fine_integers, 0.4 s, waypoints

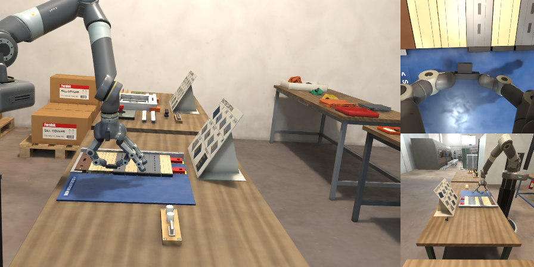R 254 -333 49, 15 0 -99, 33 -94 5, 33, tips 0 -30 158, 30 114 166, 0 27 160, -30 113 165. Base. Camera -1060 -1020 541, 94 26 -23, 29 -95 9
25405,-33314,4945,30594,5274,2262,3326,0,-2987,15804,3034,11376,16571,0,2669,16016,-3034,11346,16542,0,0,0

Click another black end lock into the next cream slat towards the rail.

25609,-31055,1400,30443,6329,2280,1828,0,-2827,15755,3034,11344,16593,0,2380,15916,-3034,11354,16534,11,0,4
